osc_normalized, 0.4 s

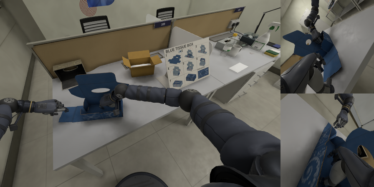R 564 88 16, 21 -4 -98, 24 97 1, 48, tips 11 4 124, 14 90 126, 7 44 73, -10 40 65, -21 39 58. L 585 365 23, 28 -23 -93, 7 97 -22, 28, tips 16 -17 107, 16 -78 107, 6 -43 74, -9 -40 66, -21 -39 59. Base. Head -12 48. Camera 124 -17 606, 66 -14 -74, -21 -98 0

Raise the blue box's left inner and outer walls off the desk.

[0.000, 0.000, 0.000, 0.000, 0.000, 0.000, -0.08, 0.000, 0.000, 0.000, 0.000, 0.000, 0.000, 0.000, 0.000, 0.000, 0.000, 0.000, 0.000, 0.000, 0.000, 0.000, 0.002, -0.013, -0.059, 0.026, 0.002, 0.013, 0.39, 0.000, 0.010, 0.005, 0.000, 0.000, 0.000, 0.000, 0.000, 0.000, 0.000, 0.000, 0.000, 0.000, 0.000, 0.000, 0.000, 0.000, 0.000, 0.000, 0.000]
